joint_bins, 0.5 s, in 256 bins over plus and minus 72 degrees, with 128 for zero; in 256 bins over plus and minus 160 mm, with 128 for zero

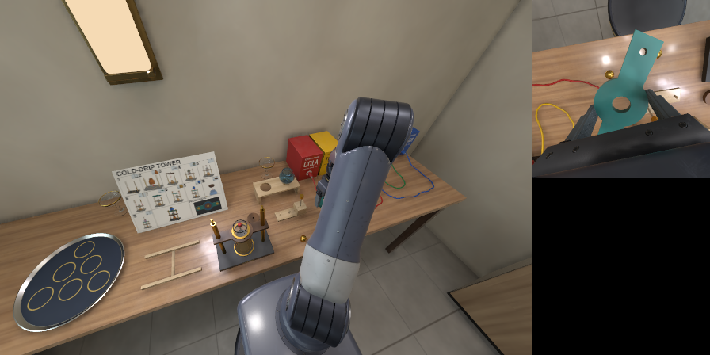R joints 38 40 92 0 51 -46, 398 -269 160, -4 2 -100, -13 99 3, 86. Torso joints 536. Base. Camera 17 127 803, 66 -22 -72, -31 -95 0

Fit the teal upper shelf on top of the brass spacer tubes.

110 103 141 130 138 170 174 128 128 128 128
